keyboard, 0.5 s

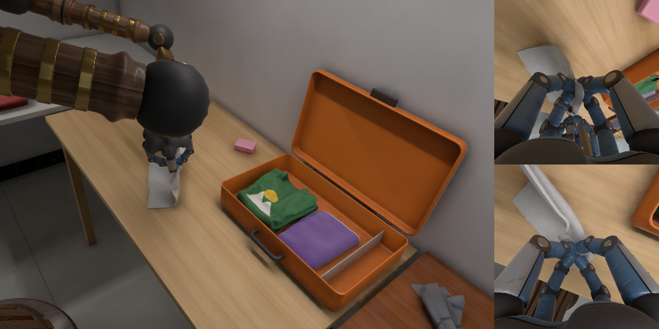R -163 720 914, 8 95 29, 28 25 -93, 3, tips 0 -13 175, 12 -2 175, -6 9 174, -9 -3 172. L -162 698 1098, 25 94 -25, 70 1 71, 6, tips 0 13 174, 12 -2 173, 2 -12 174, -10 3 173. Base. Camera 850, 5 61 79, 100 -8 0

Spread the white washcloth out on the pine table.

R> d20 f18 x3 L> d17 f17 l1 x6
